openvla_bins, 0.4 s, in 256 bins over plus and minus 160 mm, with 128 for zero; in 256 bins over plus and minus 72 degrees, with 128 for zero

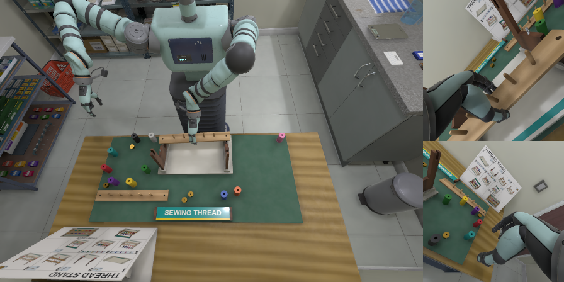R -503 -139 840, 5 47 88, -19 87 -46, 34, tips 12 7 104, 12 71 105, 5 37 62. L -85 -18 925, 5 48 88, 1 -88 48, 43, tips 14 -10 105, 18 -66 105, 3 -66 105. Base. Camera 913, -5 -48 -88

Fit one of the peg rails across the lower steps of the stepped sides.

128 128 128 128 128 128 107 128 128 128 128 128 128 128 128 128 128 129 132 128 128 128 90 127 128 128 128 128 128 128 128 128 128 128 128
